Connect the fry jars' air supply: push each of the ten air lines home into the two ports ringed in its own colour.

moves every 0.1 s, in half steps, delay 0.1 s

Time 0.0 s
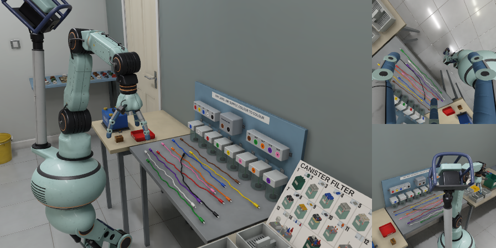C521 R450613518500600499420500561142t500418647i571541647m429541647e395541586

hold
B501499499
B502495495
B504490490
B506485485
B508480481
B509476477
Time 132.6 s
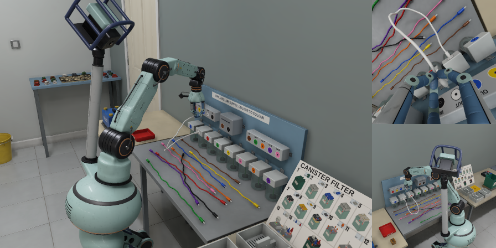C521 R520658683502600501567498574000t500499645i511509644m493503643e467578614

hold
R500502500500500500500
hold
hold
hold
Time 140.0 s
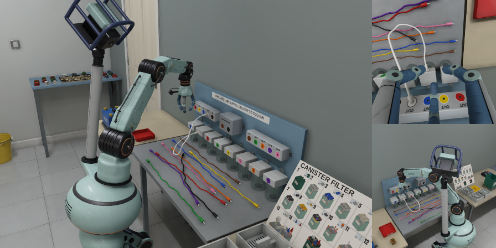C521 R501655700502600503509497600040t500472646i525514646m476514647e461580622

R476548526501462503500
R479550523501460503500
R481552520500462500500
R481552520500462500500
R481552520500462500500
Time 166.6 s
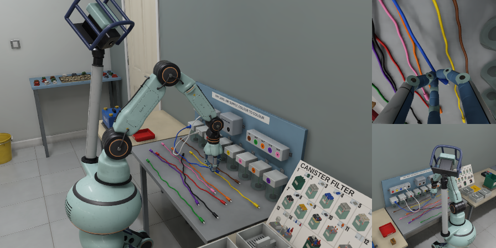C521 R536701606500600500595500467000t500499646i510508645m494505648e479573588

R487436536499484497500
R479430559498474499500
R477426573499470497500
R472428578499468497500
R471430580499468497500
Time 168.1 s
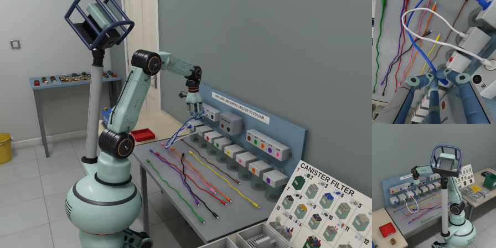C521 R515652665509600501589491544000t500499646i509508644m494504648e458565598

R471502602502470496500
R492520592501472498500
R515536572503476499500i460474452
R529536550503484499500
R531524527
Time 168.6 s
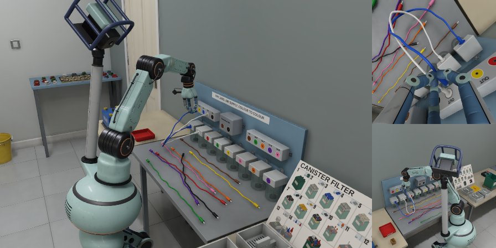C521 R511654691510599505574489567000t500499646i509508644m494504648e461574614

R520512510
R508504502
hold
hold
hold
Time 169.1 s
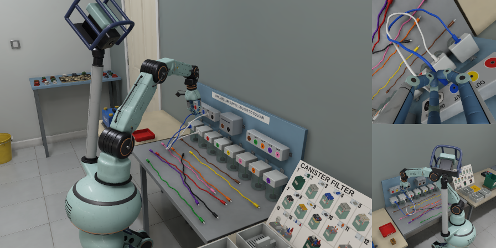C521 R515657694510599506572489569000t500499646i509508644m493504648e464579618

Rm546473438
hold
hold
hold
hold
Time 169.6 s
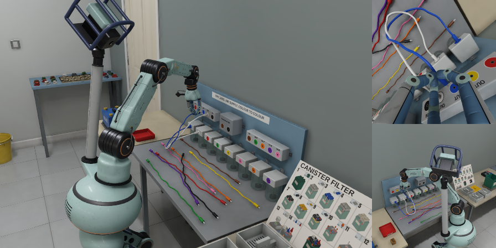C521 R515657694510599506572489569000t500499646i509508644m493504648e464579618

hold
hold
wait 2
R504498502500496500500
R508496506499490502500
R510496507499488502500
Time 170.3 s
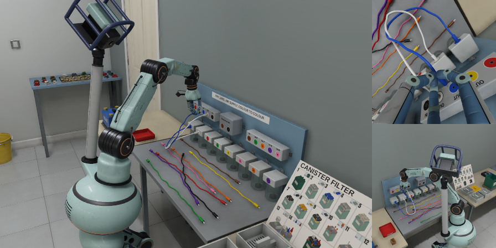C521 R516657695510599506569489571000t500499646i509508644m493504648e465579618

R508498506497490501500
R506498505497490501500
R508500506499490502500
R509502504
R510504503
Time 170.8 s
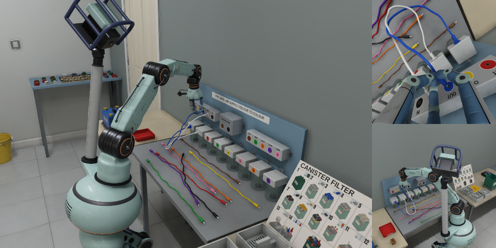C521 R518657696508600505563491577000t500499646i509508644m493503648e467582621

R508504502
R508504502
R505502503
R505500503
R505498503
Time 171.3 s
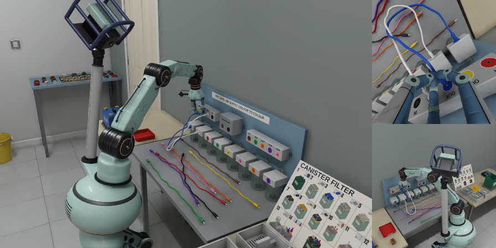C521 R520658697508600505563491577000t500499646i509508644m493503648e468584622

R507498504
R511500505
R513500506
R514500507
R516500508
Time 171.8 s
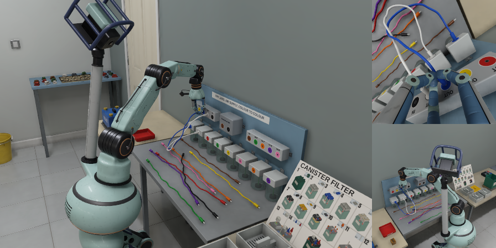C521 R521658698507600505563492577000t500499646i509507644m493503648e469586623

R502500501500500500500
R501500498
hold
hold
hold
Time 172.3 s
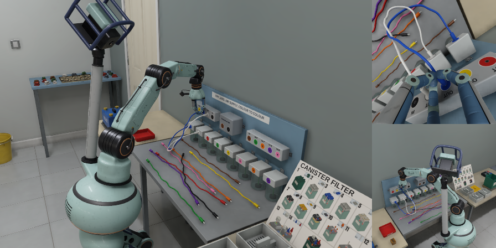C521 R521658698507600505563492577000t500499646i509507644m493502648e469586623

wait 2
R505498498499500497500
R508498497500500496500
R511498501
R515498505
R519498507
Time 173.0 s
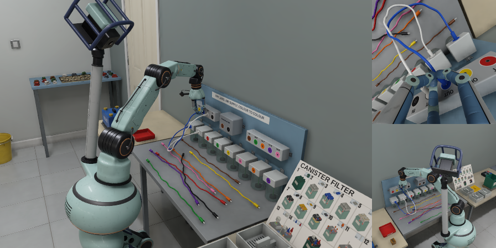C521 R521657698508600504563491577000t500498646i509507644m493502648e469586623

R521500508
R524500510501502498500
R526498511
R527500509
R527498509
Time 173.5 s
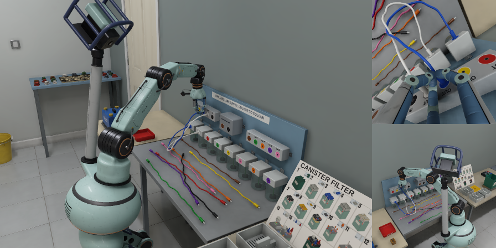C521 R523657699507600504563493578000t500496647i509504645m493500647e470589625

R527498509t500542461i460478451
R505502503500500500500
R504500500501502498500
hold
hold
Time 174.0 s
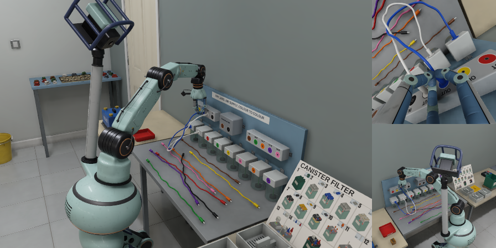C521 R523658699507600503563493578000t500495647i509504645m493500647e470588625

hold
hold
R507498499502502496500t500541463
R502498496t500537468i464480459m543480449
R495498493t500514488i482491484m523491479
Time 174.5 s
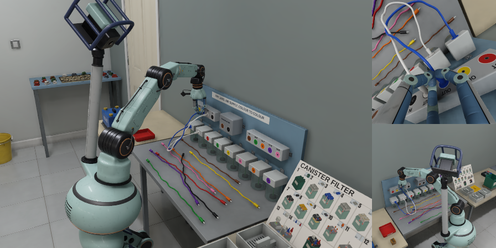C521 R523658699509600504563491577000t500496646i509504645m493500647e469587624

R488498492t500485499i507505500m493508497
R481498488t500476501i515509503m483513500
R476492486t500472503i517508503m483512501
R475484487t500485501i517505502m488508502
R471470490t500497500i518499501
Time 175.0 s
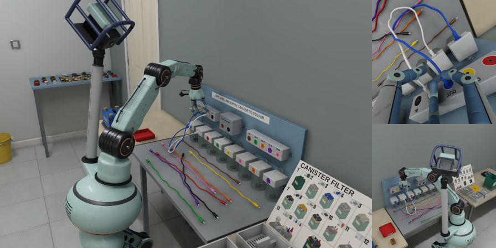C521 R519656696509600504564491577039t500470647i521517646m477513647e467582621

R473460482i507498500
R489462454500508500500i499498500
R504470426499518502500i496498500
R520486411499522502500i496499500
R533506407499524502500
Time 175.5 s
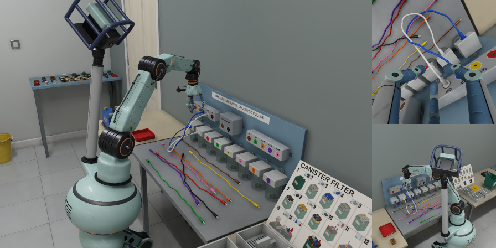C521 R518648681509600504571491569041t500472647i526515646m476514647e462572609

R540516406499526502500
R543518405499528502500
R542520407499526502500
R541522409497526501500
R542528407497526501500
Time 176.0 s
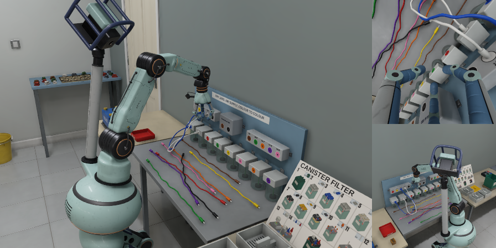C521 R528653658508600502585492552040t500472647i524514646m476514647e463567599

R540530411499526502500
R539534408499526502500
R539536410499526502500
R539534412499526502500
R539534412500526500500
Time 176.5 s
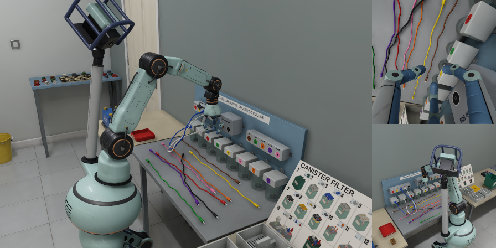C521 R541663630506600499596494526040t500472647i524514646m476514647e467566590

R539536412500526500500
R541536409499526502500
R540534411497526501500
R539534412498526499500
R539536412500526500500
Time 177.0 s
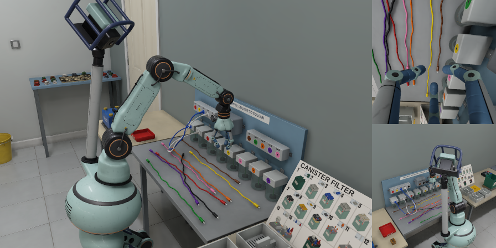C521 R552672605505600498600495502040t500472647i524514646m476514647e475569585

R539536410500526500500
R539534412500526500500
R541536409500526500500
R540536411499526502500
R539534412499526502500
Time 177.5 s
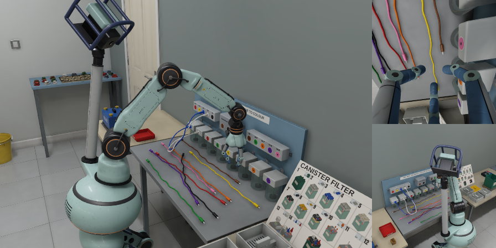C521 R563683580502600498597497476040t500472647i524514646m476514647e486576578

R540534411500526500500
R540536411500526500500
R539538412500524500500
R539542414500524500500
R536552428501522498500
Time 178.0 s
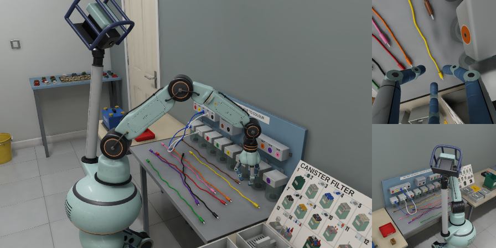C521 R575693556501600498589499454040t500472647i524514646m476514647e498588567

R531562446501518498500
R520556474498510499500
R511544492
R504522502
hold
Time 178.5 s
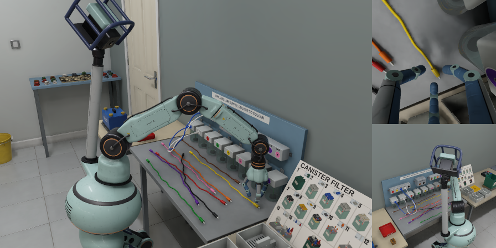C521 R580706549501600498584498446040t500472647i524514646m476514647e505598563

hold
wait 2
R498502499t500505500i496497500m504497500
R496506500502500501500
R494508499t500505500i496497500m504497500
R492508498502498501500t500505499i494497498m507496498
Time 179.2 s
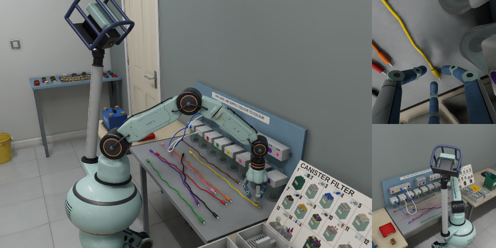C521 R579706549501600499584499446032t500476647i521512646m479512647e505598563

R494508499t500501500i498499500m502499500
R496510500502498501500
R496512500
R497512501m499501500
R500510500
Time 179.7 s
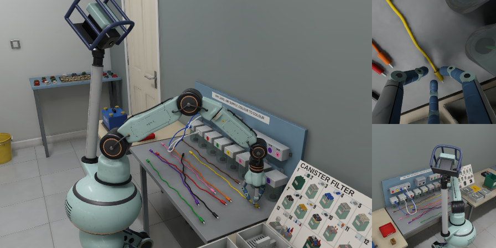C521 R577709548500600500585500447027t500478646i519511646m482510647e506599562

R500510500
R500512500502498501500
R500512500
R500512500500500500500
R500512500
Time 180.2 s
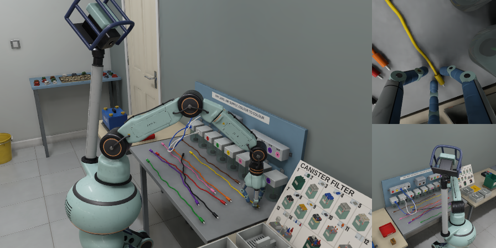C521 R577712548500600501586501448028t500478646i519511646m481511646e507600562

R500510500
R500500500
hold
hold
hold
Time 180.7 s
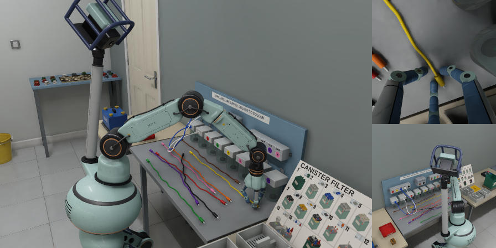C521 R577713548500600500585500448028t500478646i519511646m481511646e507601562

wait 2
R499500502t500505500i496498500m503498500
hold
R500502500t500505500i496498500m504498500
Rt500505500i496498500m504498500
Rt500505500i496498500
Rt500505500i496498500m504498500
